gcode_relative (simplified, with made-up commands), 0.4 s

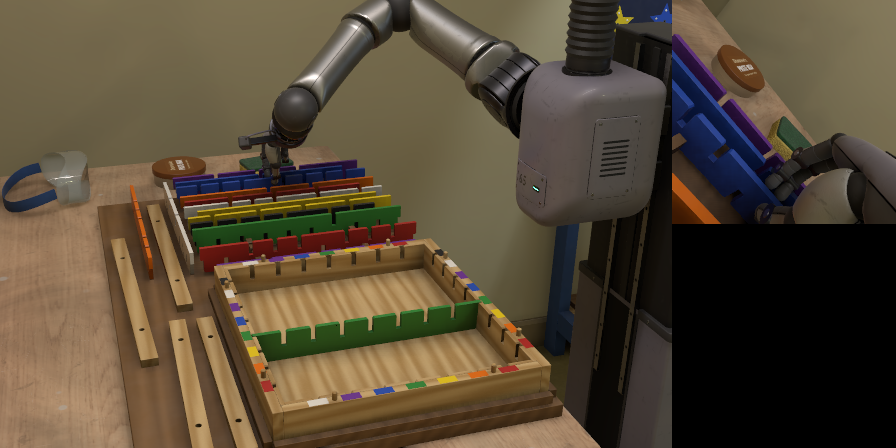R 423 -382 69, 0 -18 -98, 0 -98 18, 12, tips 13 27 105, 20 52 105, 6 52 106, -8 34 55. Base. Camera 751 1098 636, -26 -88 -40, -96 29 0

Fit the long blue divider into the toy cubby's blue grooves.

G91 G1 X-0.3 Y0.3 Z-2.4 A-0.2 B0.1 C0.0 S11.8
